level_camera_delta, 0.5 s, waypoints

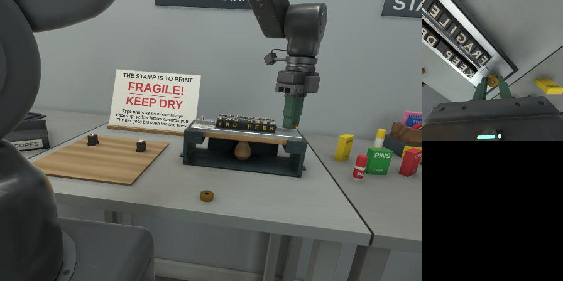R 204 140 618, 0 100 0, 72 0 70, 24. Base. Camera 251, 2 31 95, 100 -6 0

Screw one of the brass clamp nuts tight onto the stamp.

R500500499500634500490 B500500500
